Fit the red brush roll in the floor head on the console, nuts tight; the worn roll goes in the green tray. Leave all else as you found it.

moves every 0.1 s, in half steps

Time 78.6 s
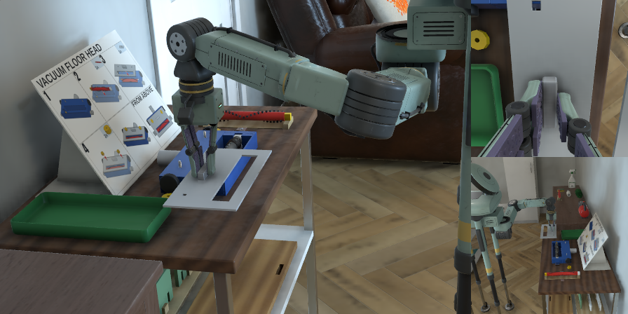C522 R475640595499600501596501473013e548596544

R509544429e547506483
R504580463e523534486
R501590485e509544488
R501574496e502536493
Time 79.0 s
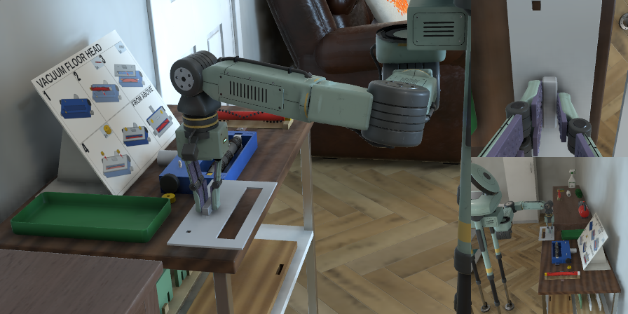C522 R476654584500600500596500473013e555601541

R500550500
R501530502
R501514502
R500502500500500500520
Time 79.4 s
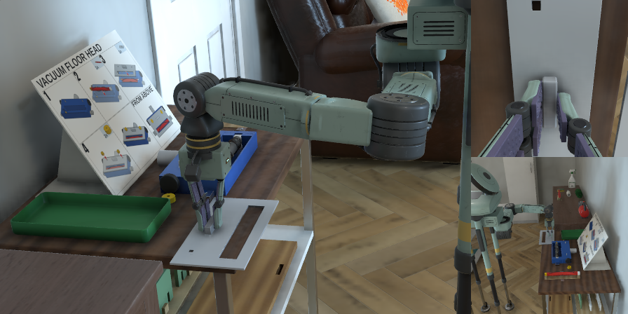C522 R476662584500600500596500473013e555605540

R498500501
hold
R500500500
hold
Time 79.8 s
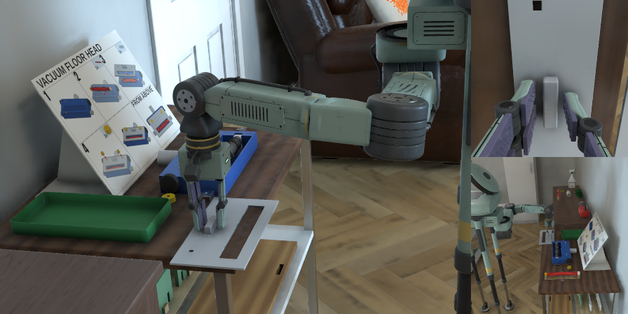C522 R476662584500600500596500473032e555605540

hold
hold
hold
R500476500
R501450502
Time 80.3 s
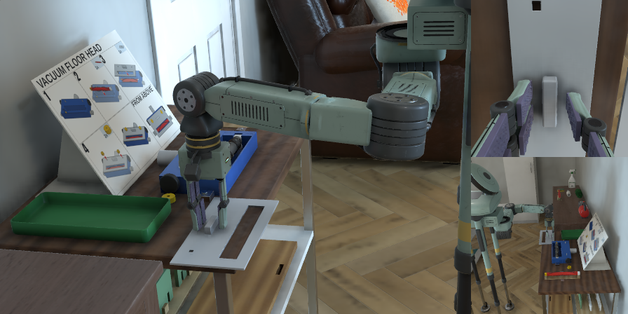C522 R476660584500600500596500473034e555605540

R500426506e498460507
R500416519500500500504e493452511
R505432549e478458516
R507464580e464470519
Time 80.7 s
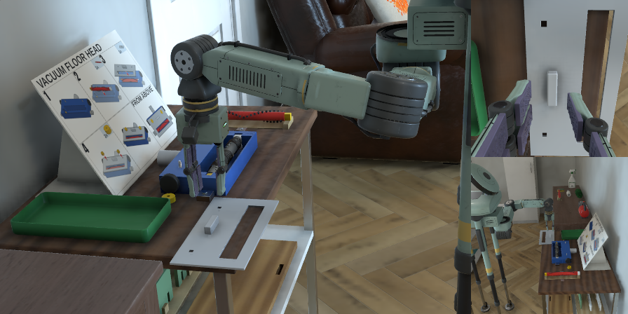C522 R476646587499600500596501473036e553596542

R507486597499500498500e453476523
R508498601e447482525
R509502605e444484528
R509502603e442484533
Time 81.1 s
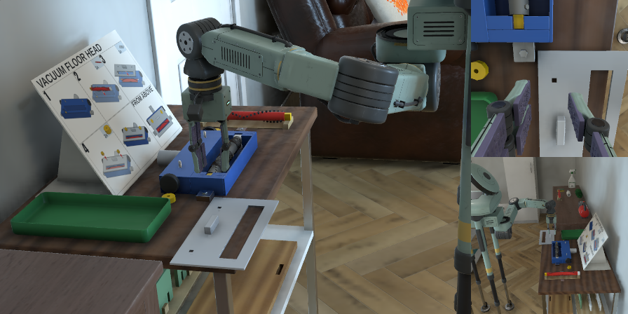C522 R478643611500600500596500473038e542591548

R507502599e441484538
R509500603e437482544
R509500603e436484548
R509500603e436484554
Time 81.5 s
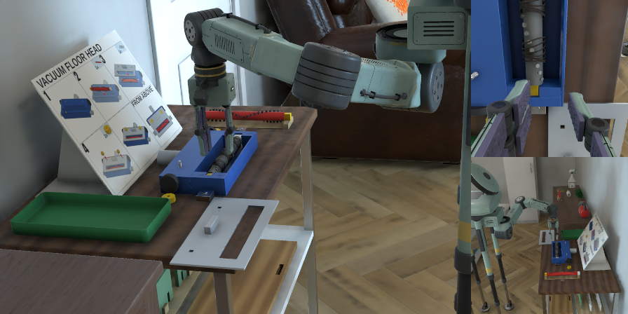C522 R480643630500600499596500473038e528587557

R508502601e440484557
R508500595e437502556
R505500575e444524545
R503500552e461522533
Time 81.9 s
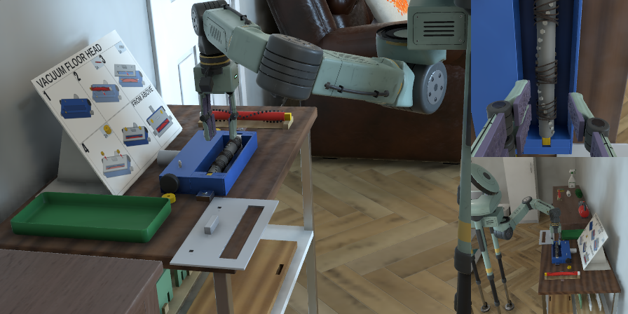C522 R481643653500600499596500473038e515587569

R502500525
R501500508
hold
hold
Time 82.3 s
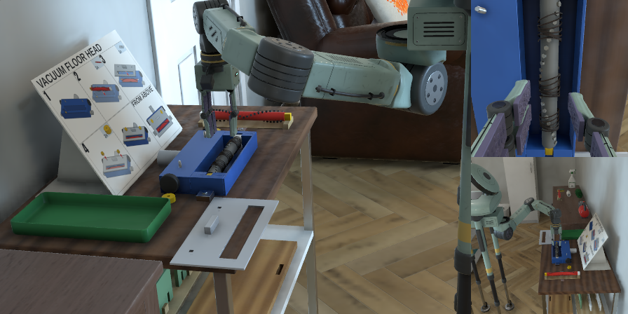C522 R482643656500600500596500473038e512588572

R500522500
R500544500
R500556500
R500552500e495520498
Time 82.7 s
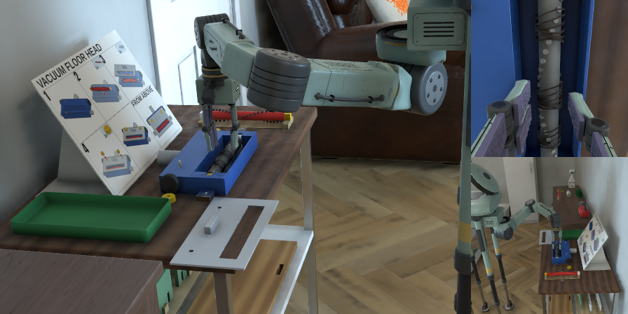C522 R482652656500600500596500473038e511593571

R500544500e497514497
R500536500e497514497
R500520500
R500506500
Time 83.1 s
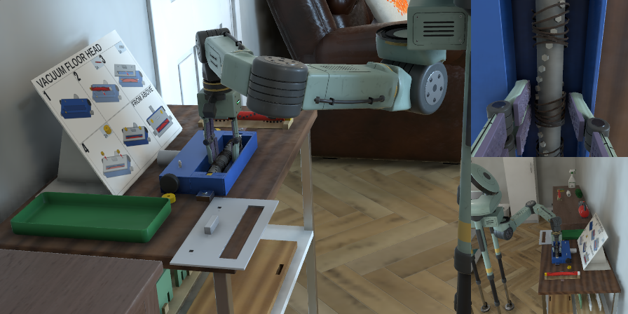C522 R482659656500600500596500473038e510595571

hold
R500500500500500500462
hold
hold
hold
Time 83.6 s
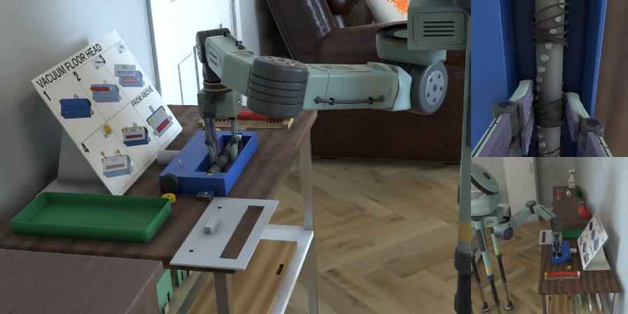C522 R482659656500600500596500473030e510595571

hold
hold
hold
hold
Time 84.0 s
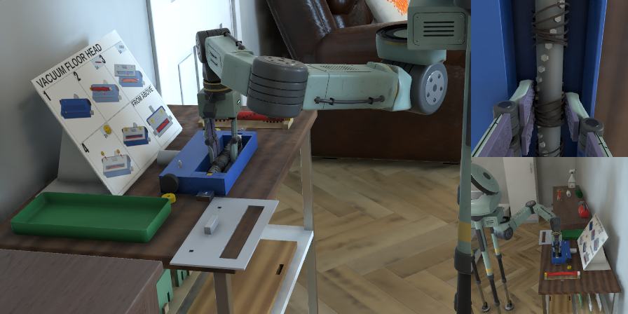C522 R482659656500600500596500473030e510595571

hold
hold
R500484500
R500466500
R499450498
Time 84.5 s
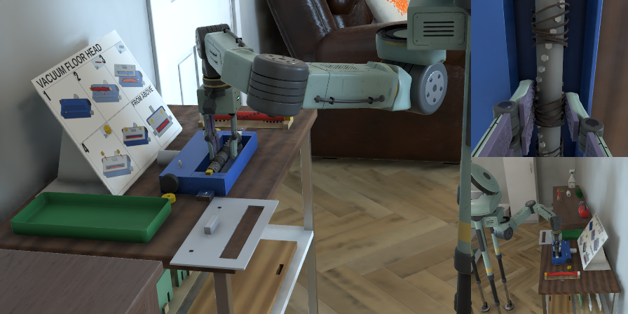C522 R482655656500600500596500473030e511594571

R499442496500498500500e511470500
R491432480500486500500e521464493
R479432459500472500500e530466483
R467456435500458500500e538478470
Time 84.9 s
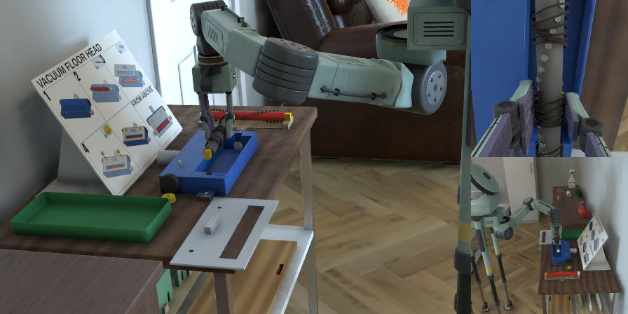C522 R479642652500600500599500483030e515588569

R457486420500448500500e540490464
R453500410500442500500e542496462
R453500408500442500500e539496467
R453498408498442501500e535494473
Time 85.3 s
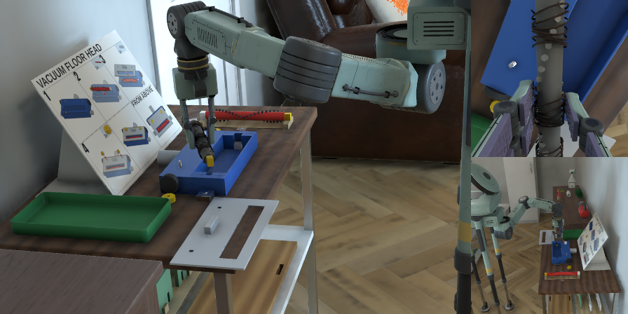C522 R470640633500600501597500524030e524586561

R453500410498442501500e531494479
R453500410498442501500e526492484
R452500411500442500500e519496489
R441498417500442500500e506498498
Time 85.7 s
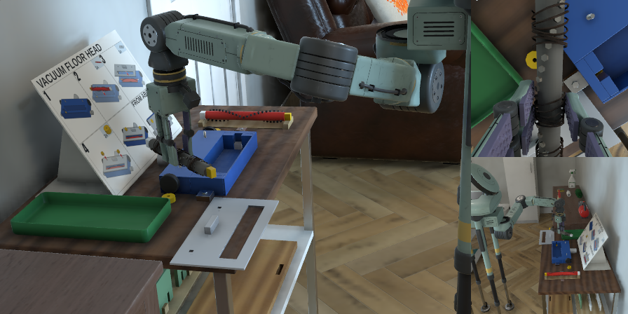C522 R461640616500600500581500559030e530585557

R429498425498444501500e488500508
R415500439498446501500e468502522
R404500456499452503500e449506537
R395500478499462503500e433508556
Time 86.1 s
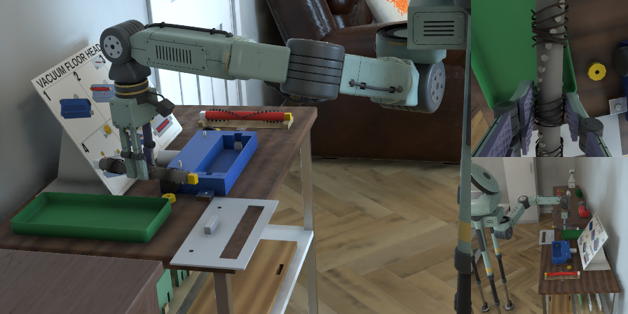C522 R442640600501600501546499589030e523586562

R390502494499470503500e423516570
R392510506499476503500e422522579
R406522510497482503500
R439534509497490503500
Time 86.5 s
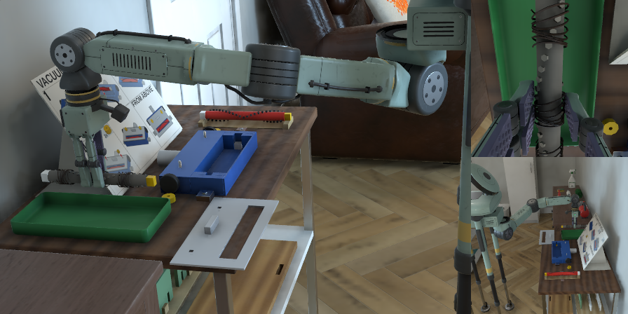C522 R420642599501600500528499596030e507591578

R470542506499496503500
R491528503
hold
hold
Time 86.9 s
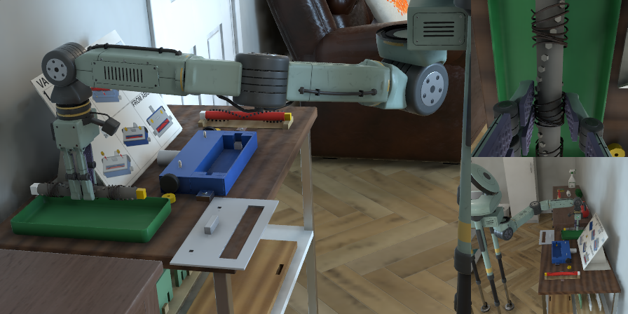C522 R416648600500600500526500597030e504595580

hold
R501500502
hold
R501512502
R499532503
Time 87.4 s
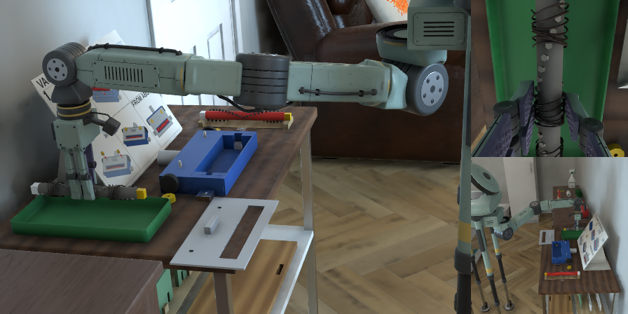C522 R416648600500600500526500596030e504595580

R499548503500502500500
R499552503e500518494
R500542500
R502530499
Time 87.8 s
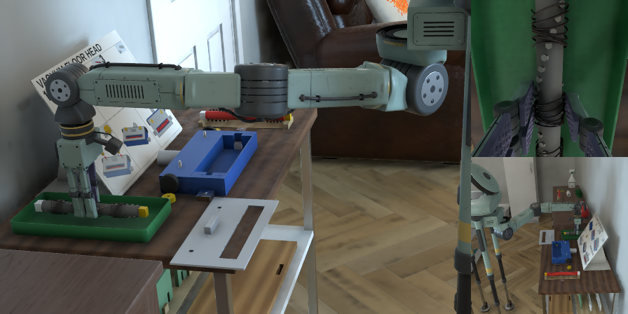C522 R416659601500600500527500596030e504599579

R499518498
R500506500
R501500502500500500516
hold
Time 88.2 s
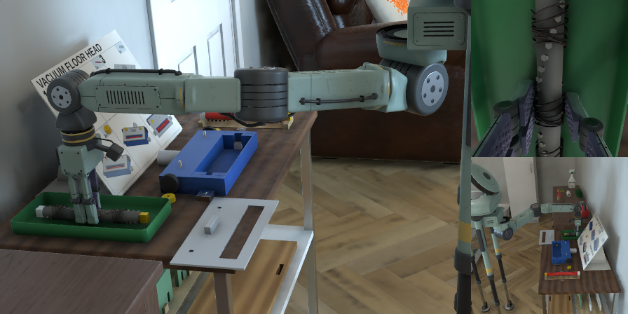C522 R416661601500600500527500596030e504601578

R500500500
hold
hold
hold
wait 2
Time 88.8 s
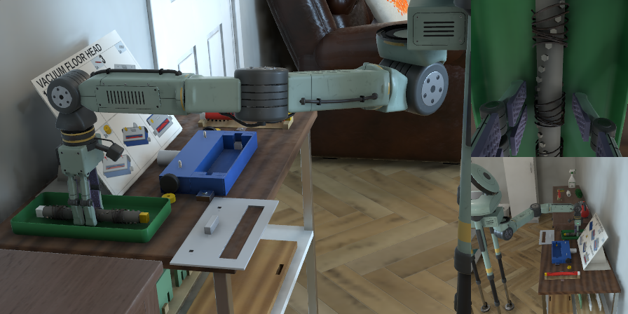C522 R416661601500600500527500596046e504601578

R500474500
R502444499500500500506
R513418500e511458500
R528412496e525450487
